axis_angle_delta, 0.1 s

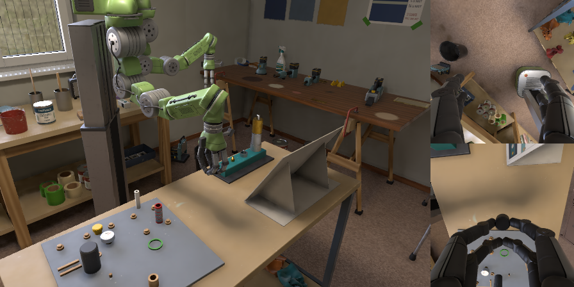R 402 -524 199, -1 0 -100, 63 -78 -1, 20, tips 18 -17 146, 18 19 146, -18 7 142, -18 -6 142. L 416 456 233, 0 0 -100, 0 -100 0, 126, tips 18 74 147, 18 -74 147, -18 -74 147, -18 74 147. Base. Camera 360 -1446 751, 5 90 -44, 100 -4 2

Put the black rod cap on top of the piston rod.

right position: 5.3 3.5 1.5; rotation: 0.01 -0.07 1.00 6.5; gripper: 0.5; thumb: 0.0 1.2 -0.4; index: 0.0 -1.6 -0.6; middle: 0.0 -0.5 -0.2; ring: 0.0 0.4 -0.2
left position: 0.0 0.0 0.0
base: 0.0 0.0 0.0
